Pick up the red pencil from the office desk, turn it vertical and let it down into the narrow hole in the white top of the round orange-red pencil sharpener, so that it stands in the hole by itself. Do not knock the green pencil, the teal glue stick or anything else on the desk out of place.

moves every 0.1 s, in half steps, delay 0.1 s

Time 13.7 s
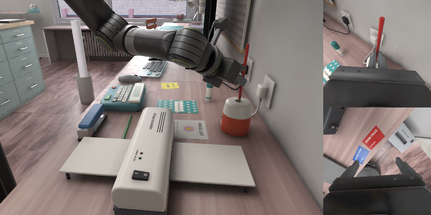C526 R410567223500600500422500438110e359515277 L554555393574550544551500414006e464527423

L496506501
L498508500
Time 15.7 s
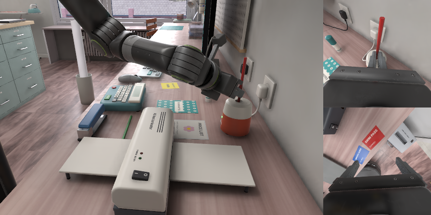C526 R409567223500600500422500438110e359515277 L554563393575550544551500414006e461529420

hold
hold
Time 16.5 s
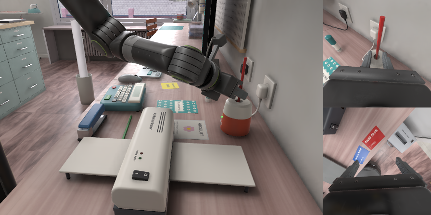C526 R410567223500600500422500438110e359515277 L554563393575550544551500414030e461529420

L471480485500500500540
L454468475500500500540
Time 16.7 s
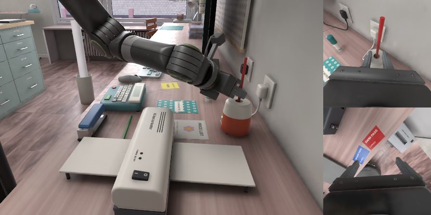C526 R410567223500600500422500438110e359515277 L552562392574550544551500414030e461529421

L445460469500500500540
L440458466500500500540
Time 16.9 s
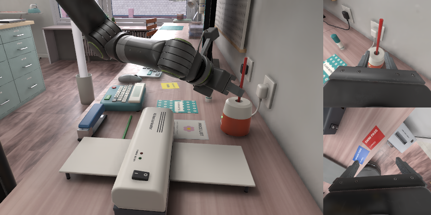C526 R410567223500600500422500438110e359515277 L547558388574550544551500414051e459531420

L442460465500500500540
L449466472500500500537
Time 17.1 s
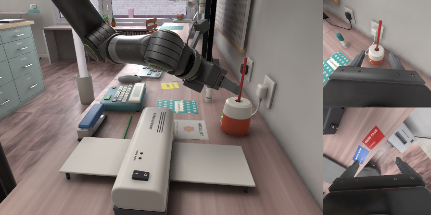C526 R409567223500600500422500438110e359515277 L540554385574551543551500414080e456533419

L462472479
L479484489
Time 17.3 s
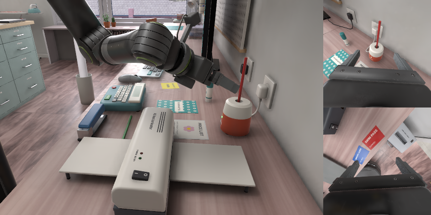C526 R409567223500600500422500438110e359515277 L535550382574551543550500414108e453534417

hold
hold
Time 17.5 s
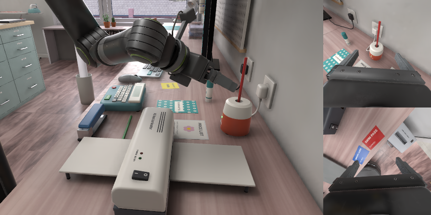C526 R409567223500600500422500438110e359515277 L533549381574551544551500414110e451535416

hold
hold
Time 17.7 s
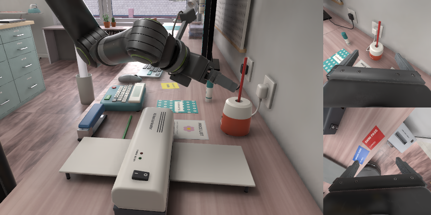C526 R410567223500600500422500438110e359515277 L534549381574551544551500414110e451535416

hold
hold
